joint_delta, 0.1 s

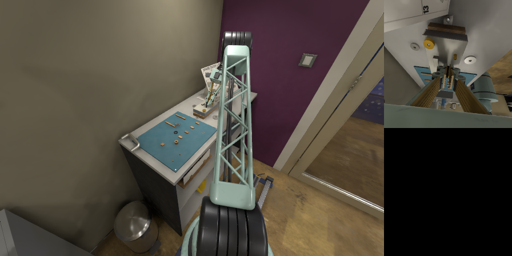R joints 63 60 54 19 101 26, 509 -704 76, 2 64 -77, -100 3 -1, 6. Torso joints 46. Head -53 39. Camera 31 142 618, 46 -62 -63, -80 -60 0

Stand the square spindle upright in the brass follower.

R500500500500500500511 E501499
